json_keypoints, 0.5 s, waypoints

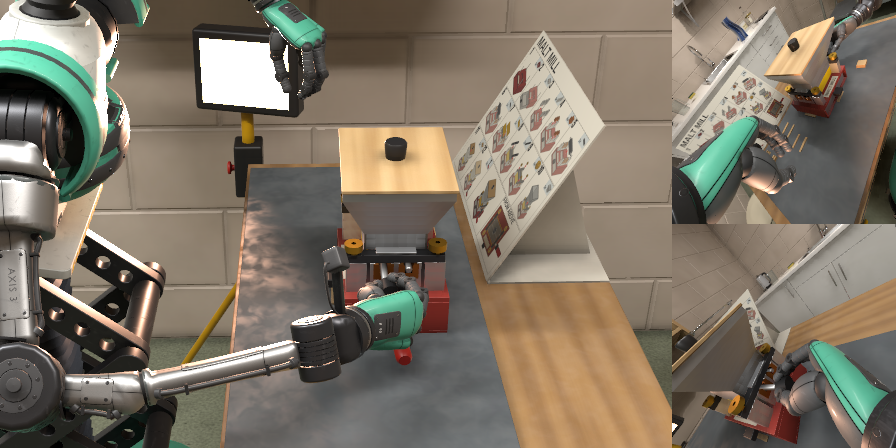R 498 -165 115, -3 97 -24, 100 1 -7, 10, tips 12 34 123, 24 53 124, 11 64 127, -10 43 56, -22 42 51. L 377 244 236, -1 -1 -100, -82 57 0, 20, tips 15 -29 124, 23 -65 125, 6 -64 125, -10 -41 66, -21 -39 59. Base. Camera 386 -1327 858, 3 87 -49, 100 -3 0
{"right": {"points": [501.4, -281.7, 143.4, 483.3, -165.3, 115.9, 513.0, -165.0, 113.9], "thumb": [12.4, 33.6, 123.3], "index": [24.2, 52.8, 124.1], "middle": [10.6, 64.2, 126.5], "ring": [-10.1, 43.3, 55.9], "little": [-21.9, 41.7, 50.9]}, "left": {"points": [378.4, 245.0, 355.5, 360.8, 255.6, 235.6, 393.8, 232.5, 235.5], "thumb": [14.7, -29.3, 123.8], "index": [23.4, -64.7, 125.1], "middle": [5.9, -64.4, 125.2], "ring": [-9.8, -40.7, 65.8], "little": [-21.1, -39.4, 59.3]}, "base": [0.0, 0.0, 0.000]}

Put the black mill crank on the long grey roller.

{"right": {"points": [500.5, -280.8, 147.7, 487.6, -164.7, 118.7, 507.6, -164.2, 118.8], "thumb": [18.3, 59.1, 112.3], "index": [23.2, 51.9, 124.0], "middle": [5.0, 39.7, 112.9], "ring": [-9.8, 43.7, 55.2], "little": [-21.3, 40.8, 51.7]}, "left": {"points": [378.4, 245.0, 355.7, 360.8, 255.6, 235.7, 393.9, 232.5, 235.6], "thumb": [14.6, -29.2, 123.9], "index": [23.3, -65.1, 125.1], "ring": [-9.8, -40.5, 65.0], "little": [-21.3, -39.4, 59.1]}, "base": [0.0, 0.2, 0.000]}
